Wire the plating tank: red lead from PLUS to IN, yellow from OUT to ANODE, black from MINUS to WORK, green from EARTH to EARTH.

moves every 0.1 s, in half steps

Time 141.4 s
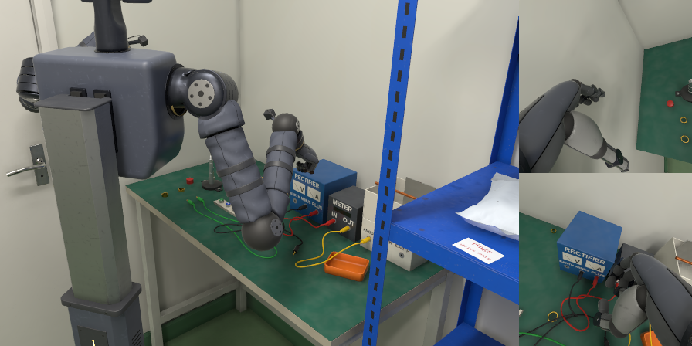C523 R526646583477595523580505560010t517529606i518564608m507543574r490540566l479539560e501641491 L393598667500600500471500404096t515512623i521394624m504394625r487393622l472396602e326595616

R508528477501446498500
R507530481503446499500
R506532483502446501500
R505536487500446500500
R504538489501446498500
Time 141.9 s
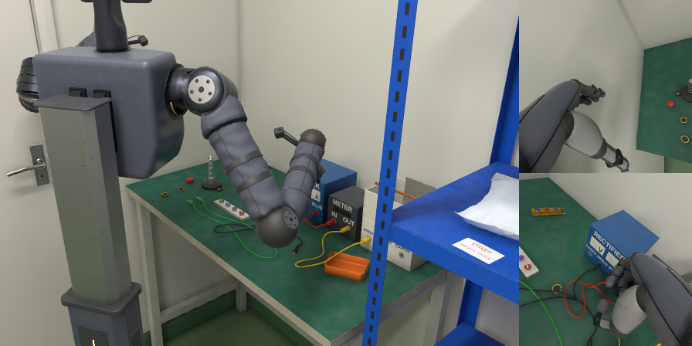C523 R528655578469595509539504592010t517529606i518564608m507543574r490540566l479539560e510631478 L393598667500600500471500404096t515512623i521394624m504394625r487393622l472396602e326595616

R504538489501446498500
R502536488503446499500
R502536490503446499500
R503538491501446498500e533488520
R503538491501446498500e530492528
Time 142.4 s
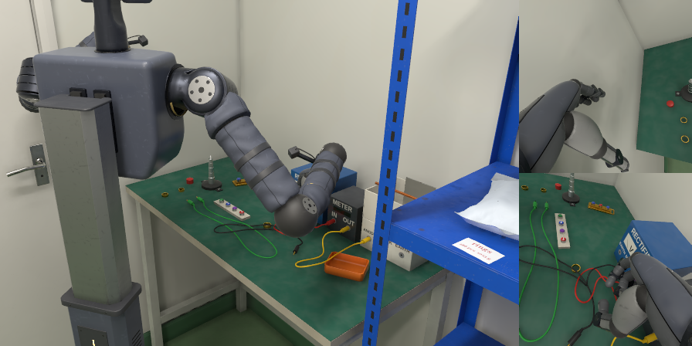C523 R529665574470595494488503599010t517529606i518564608m507543574r490540566l479539560e520625480 L393598667500600500471500404096t515512623i521394624m504394625r487393622l472396602e326595616

R502536490502446501500
R502536488502444501500
R502538488503444499500
R502538488503446499500
R502536488501446498500
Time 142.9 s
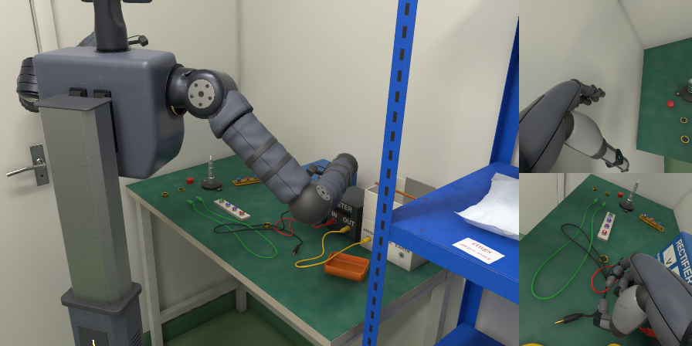C523 R529676571476595481440501580010t517529606i518564608m507543574r490540566l479539560e528623489 L393598667500600500471500404096t515512623i521394624m504394625r487393622l472396602e326595616

R502536490501446498500
R502538490502446501500
R502536488502448501500
R502532490502452501500
R501524492500464500500
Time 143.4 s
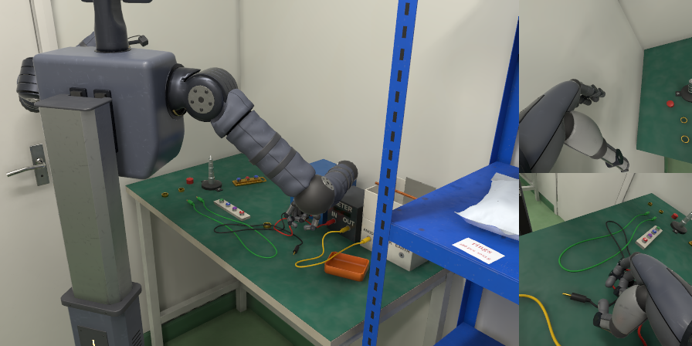C523 R530685568487596473410500543010t517529606i518564608m507543574r490540566l479539560e532624502 L393598667500600500471500404096t515512623i521394624m504394625r487393622l472396602e326595616

R500514494500476500500
R501506498
R500502500
R499500497500500500500
hold
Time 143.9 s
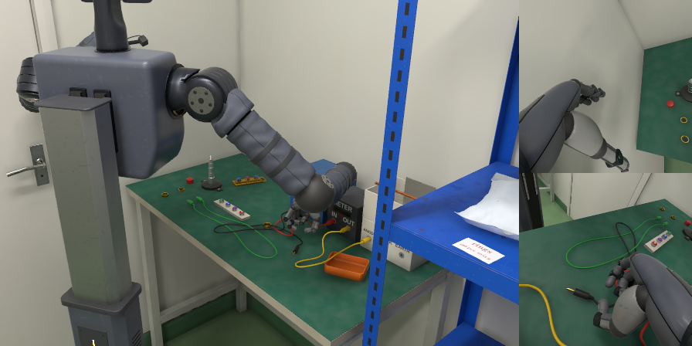C523 R530687567489596473407500536010t517529606i518564608m507543574r490540566l479539560e532624505 L393598667500600500471500404096t515512623i521394624m504394625r487393622l472396602e326595616

hold
hold
R498506495501498498500
R495514485
R489526473500494500500
R484534467500492500500
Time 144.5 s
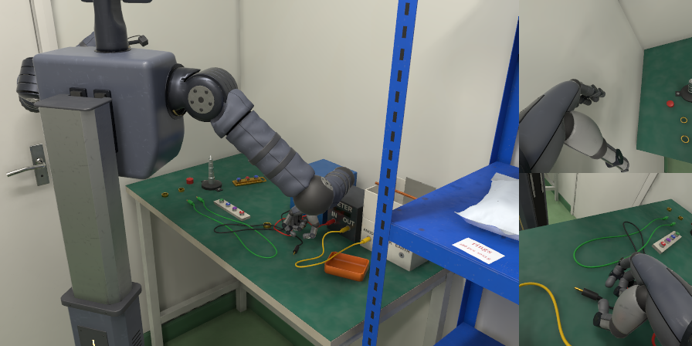C523 R529691563491596472405500533010t517529606i518564608m507543574r490540566l479539560e531624502 L393598667500600500471500404096t515512623i521394624m504394625r487393622l472396602e326595616

R488536474
R495534485500498500500
R498530495500498500500
R500524500
R500516500
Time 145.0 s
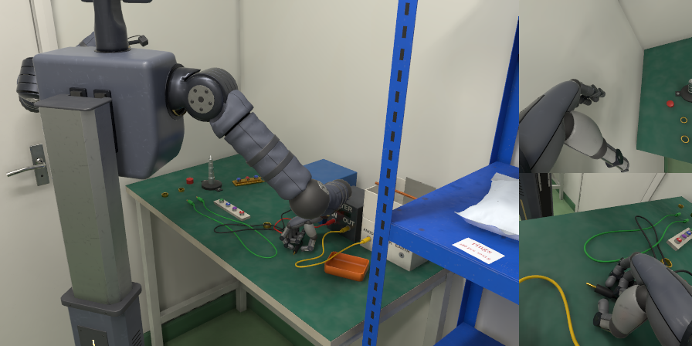C523 R528699560491596472405500531010t517529606i518564608m507543574r490540566l479539560e529626502 L393598667500600500471500404096t515512623i521394624m504394625r487393622l472396602e326595616

R498510499
hold
Rt500501500
hold
hold
Rt500500501
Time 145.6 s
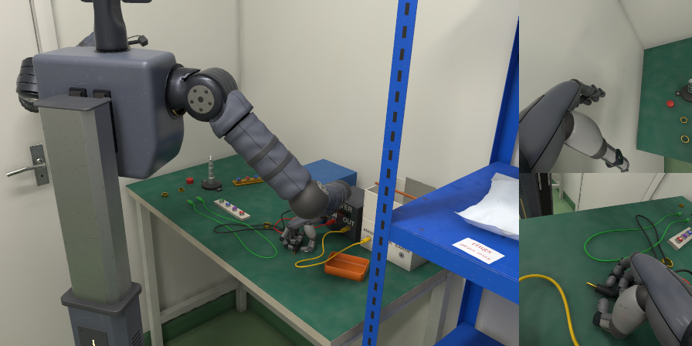C523 R528699560491596472405500531009t517529606i518564607m507543574r490540566l479539560e529627502 L393598667500600500471500404096t515512623i521394624m504394625r487393622l472396602e326595616

R500502500t500504501i500497501
Rt500505501i500496501
Ri501495500
Rt500503500i501495500
Ri501495500
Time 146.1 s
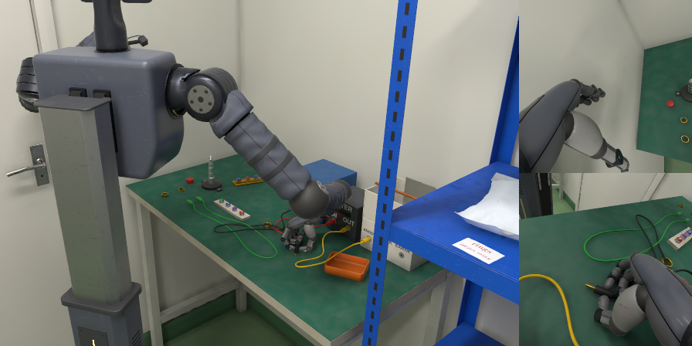C523 R528699560491596472405500531002t518534607i519559608m507543574r490540566l479539560e529627502 L393598667500600500471500404096t515512623i521394624m504394625r487393622l472396602e326595616

Rt500499499i500498499
Rt500505496i501493496m500500498r500500498l500500498
Rt501511493i502489492m500500497r500500497
Rt501512494i502489494m500500497r500500497l501500497
R501496498t501506498i501495498m500500497r500500497
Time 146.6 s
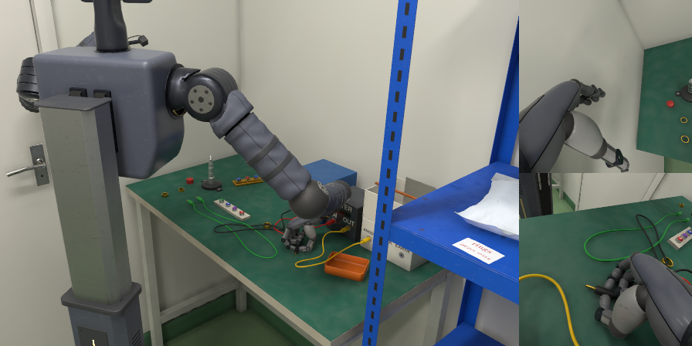C523 R528700560491596472405500531000t518535605i519557606m507543571r490540563l479539557e529627502 L393598667500600500471500404096t515512623i521394624m504394625r487393622l472396602e326595616

R501490498t500503499i500497499m500500497r500500497l501501497
R500480500i501496498m500500497r500500497
R500466500m500500497r500500497l500500498
R510438502t500506498i501493498m500500497r500501497l500500498
R520416503
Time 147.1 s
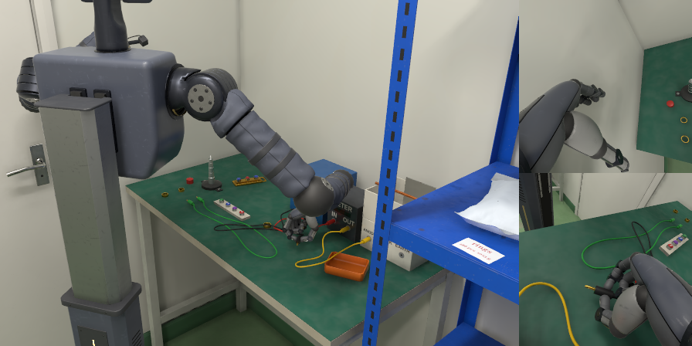C523 R529688560492596472405500531001t517534606i518557608m507543566r491541558l479540553e531624500 L393598667500600500471500404096t515512623i521394624m504394625r487393622l472396602e326595616

R522426504i501493497m500500497r500501498l500501498
R518454502t502508496i502492495m500501498r499501498
R510478502t502510495i502491495m500501498
Rt502512494i502489494m500501499r499501499l500501499
Rt501510495i501490495m500501499r500502499
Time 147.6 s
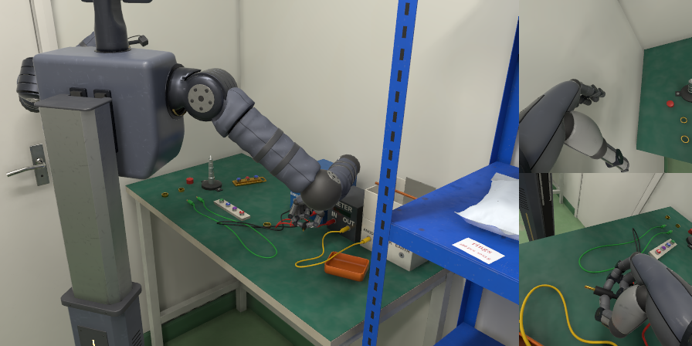C523 R532680561491596472405500531001t518535606i519557608m507544563r490542556l478541551e535619498 L393598667500600500471500404096t515512623i521394624m504394625r487393622l472396602e326595616

Rt501506497i501494497l500501499
hold
hold
R500496500500508500500
R502492501500516500500
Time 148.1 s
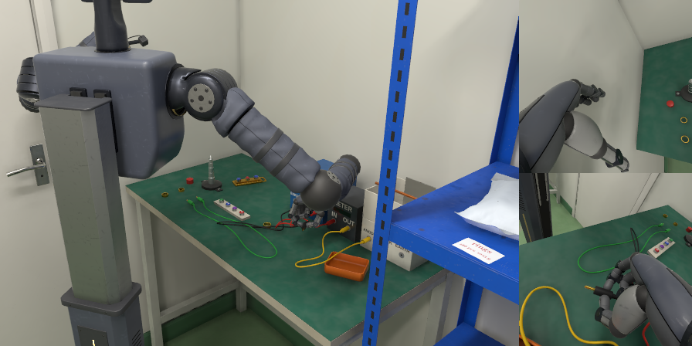C523 R532679561490596472406500535001t518534606i519557608m507545563r490543556l478542551e535619498 L393598667500600500471500404096t515512623i521394624m504394625r487393622l472396602e326595616

R503486499499530497500
R503480499499542497500
R503478499498548499500
R503478497498552499500
R501476496498552499500e474502448
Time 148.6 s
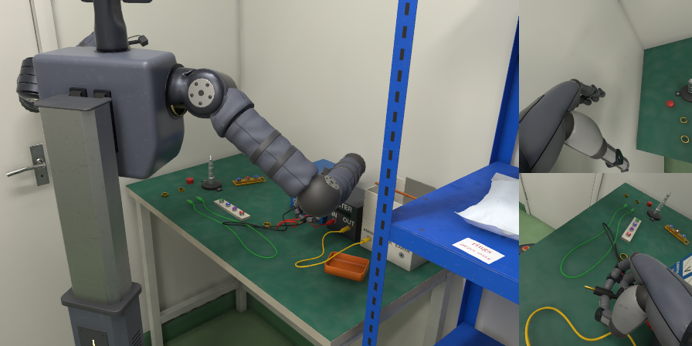C523 R533674560481595477429503570001t518534606i519557608m507545563r490543556l478542551e532617487 L393598667500600500471500404096t515512623i521394624m504394625r487393622l472396602e326595616

R501476498498552499500
R503476499498552499500t501508496i501492495
R503476499498552499500t501507497i501493496
R503478497498552499500
R503478497496552499500i501494497
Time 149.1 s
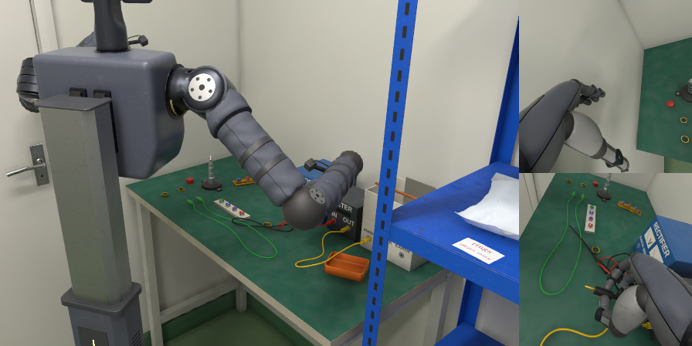C523 R533667560472595487472505596001t518534606i519557608m507545563r490543556l478542551e523618474 L393598667500600500471500404096t515512623i521394624m504394625r487393622l472396602e326595616

R503480497497552501500
R503482497497552501500i501493496
R504486495497552501500
R504488495497552501500
R506490496497552501500
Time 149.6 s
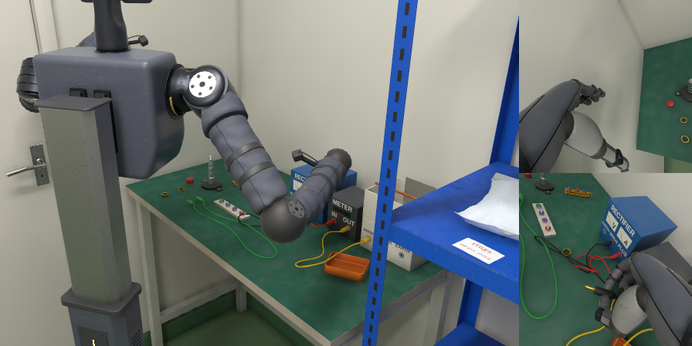C523 R534663560468595500521507597001t518534606i518557608m507545563r490543556l478542551e512621466 L393598667500600500471500404096t515512623i521394624m504394625r487393622l472396602e326595616

R506492494497552501500
R506496494499554502500
R508498495499554502500
R508498495497552501500
R506496494497552503500
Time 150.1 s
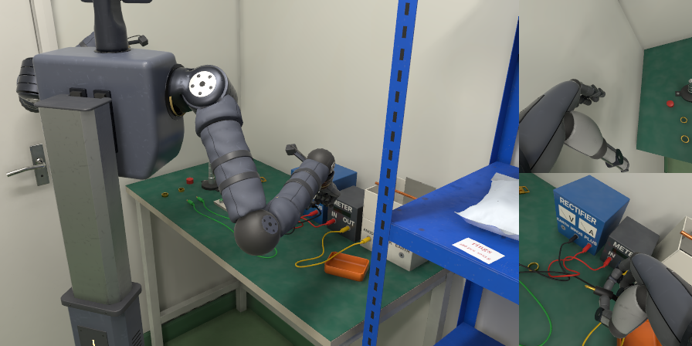C523 R537662559470594515566509575001t518534606i518557608m507545563r490543556l478542551e499626463 L393598667500600500471500404096t515512623i521394624m504394625r487393622l472396602e326595616

R506496494499552504500
R508498495499552502500t502507497
R506498494499552502500
R506498494499552502500
R506498494499552502500
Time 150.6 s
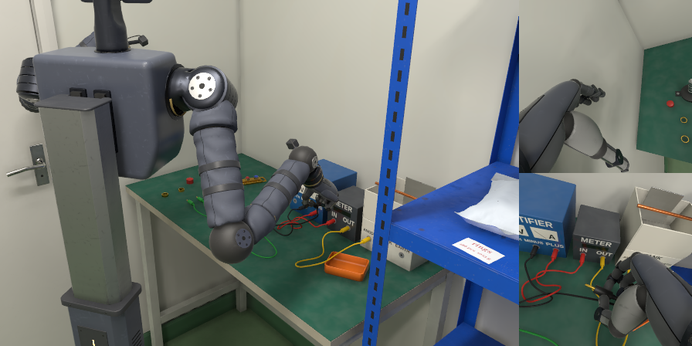C523 R539661557478594528594512533002t519534606i519557608m507545563r490543556l478542551e485635470 L393598667500600500471500404096t515512623i521394624m504394625r487393622l472396602e326595616

R506498494499552502500t500507497e466526535
R512500491501552503500e489512517
R518502485501552503500e506504506
R528506476499552502500e508504507
R539510467501552503500e510502508
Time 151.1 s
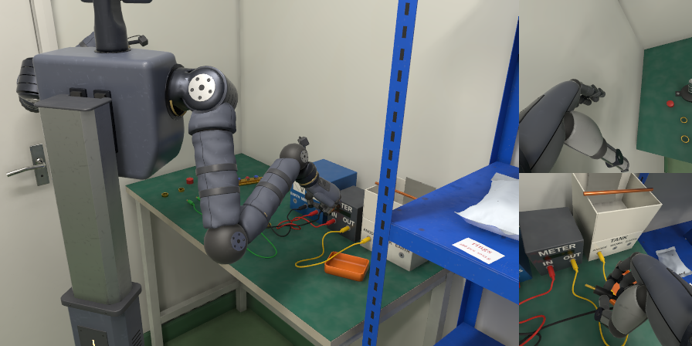C523 R545662553493593536598514484002t518534606i519557608m507545563r490543556l478542551e482639475 L393597667500600500471500404096t515512623i521394624m504394625r487393622l472396602e326595616

R550514461501552503500e505506515
R557518455501552503500e499514525
R560520451501552503500e504514525
R560522451502552501500e516510521
R559524453502550501500e523506519
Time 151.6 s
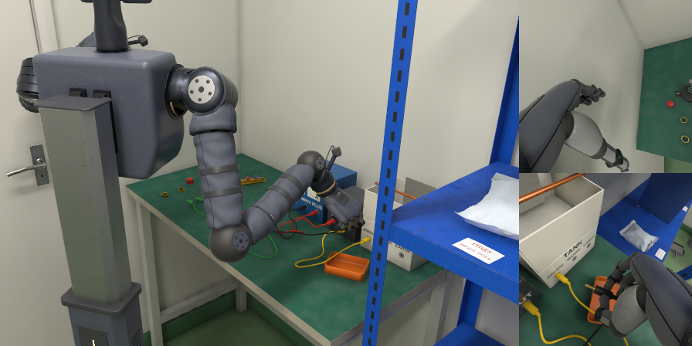C523 R561667541510592538578517440002t518534606i519557608m507545563r490543556l478542551e484642480 L393598667500600500471500404096t515512623i521394624m504394625r487393622l472396602e326595616

R558530457500548500500e520508526
R544544471500534500500e509508529
R530558487500520500500e498508523
R517562500t501509496i502491495e496508516
R509558505t501511495i502490494e496506511
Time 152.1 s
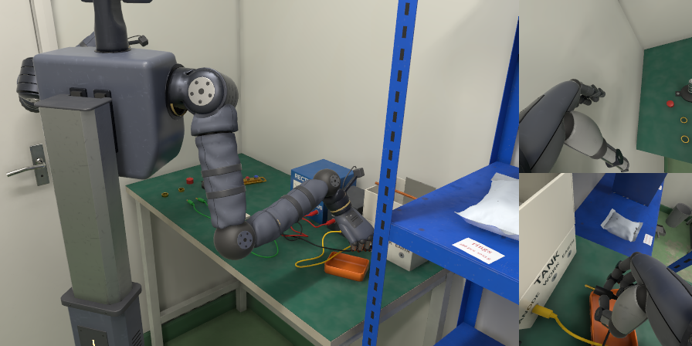C523 R571681536517592535562517424001t518534606i519556608m507545563r490543556l478542551e486644486 L393598667500600500471500404096t515512623i521394624m504394625r487393622l472396602e326595616

R510548508t501512494i502489493e500504513
R515538512500500500500t501511495i502490494e507504515
R513522511t501506498i501494497
R509506510
Rt501506497
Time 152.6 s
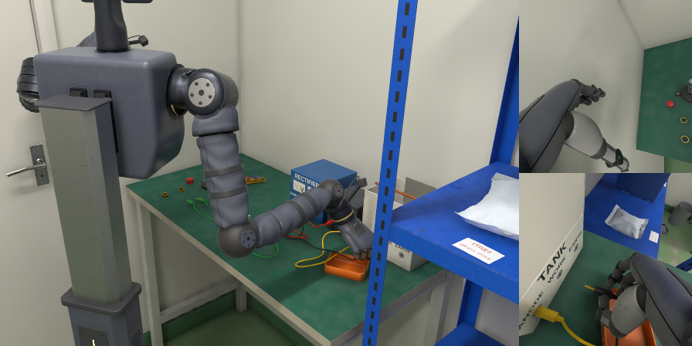C523 R574688539517592535562517424002t518534607i519557608m507545563r490543556l478542551e487645489 L394598667500600500471500404096t515512623i521394624m504394625r487393622l472396602e326595616

hold
hold
hold
R506504502500502500500
R512508507
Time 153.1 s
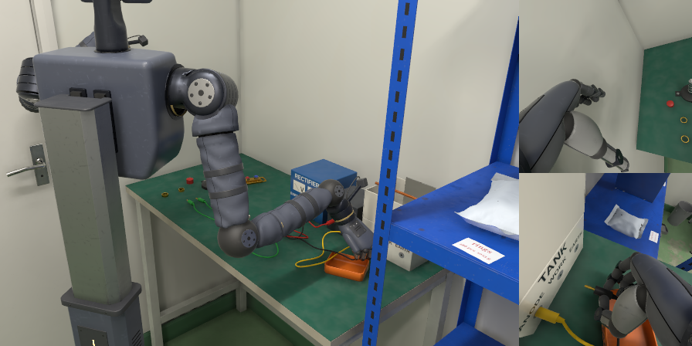C523 R575688539518592535562517423002t518534606i519557608m507545563r490543556l478542551e488645490 L393598667500600500471500404096t515512623i521394624m504394625r487393622l472396602e326595616

R521512512499504502500
R528514516497506501500
R527512518
R524508517500502500500
R517502512
